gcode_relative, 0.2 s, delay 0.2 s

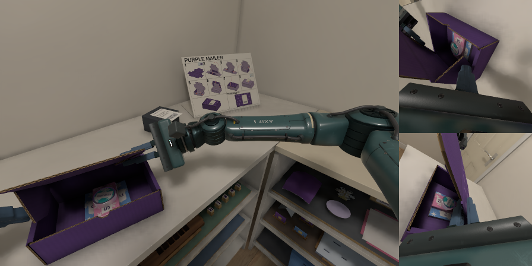R 461 47 135, 6 97 -25, 58 17 80, 8. L 387 227 105, 49 -56 -67, -11 72 -68, 0. Base. Camera 115 -25 393, 82 -23 -52, -27 -96 0

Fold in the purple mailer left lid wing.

T1 G91 G1 X0.0 Y0.0 Z0.0 A0.0 B0.0 C0.0 S4.6
T2 G91 G1 X5.8 Y31.9 Z20.2 A-0.2 B2.7 C-0.5 S0.1
